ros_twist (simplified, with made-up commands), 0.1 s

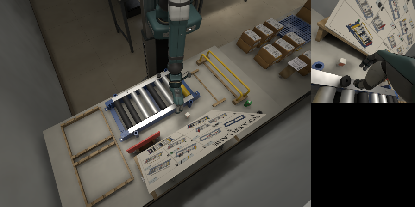R 551 -117 105, 5 -7 -100, 98 -18 7, 41, tips 15 18 124, 24 75 126, 6 74 126. Base. Camera 871 -325 902, -43 11 -90, 31 95 -3

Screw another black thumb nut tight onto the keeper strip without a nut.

twist: {linear: {x: -0.074, y: 0.067, z: -0.012}, angular: {x: -0.69, y: 0.24, z: 1.02}}
gripper: {position: 0.040}
thumb: {thumb_x: 0.000, thumb_y: 0.000, thumb_z: 0.000}
index: {index_x: 0.000, index_y: 0.000, index_z: 0.000}
middle: {middle_x: 0.000, middle_y: 0.000, middle_z: 0.000}
cmd_vel: {linear: {x: 0.000, y: 0.000}, angular: {z: 0.00}}
